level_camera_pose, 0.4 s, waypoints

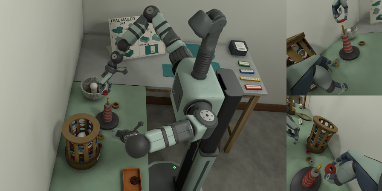R -83 1148 1155, 14 97 -22, -83 0 -56, 17, tips 12 19 104, 12 59 105, 5 38 52, -8 36 47. L 21 1250 945, 19 89 41, 92 -1 -40, 38, tips 13 -5 104, 13 -74 106, 5 -36 62, -8 -34 55. Base. Camera 1368, 8 70 71, 99 -11 0
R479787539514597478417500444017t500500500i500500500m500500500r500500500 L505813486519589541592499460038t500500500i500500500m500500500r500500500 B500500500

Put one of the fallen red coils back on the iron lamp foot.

R481787537514597478417500444002t501510498i502489498m500500501 Lm500500499
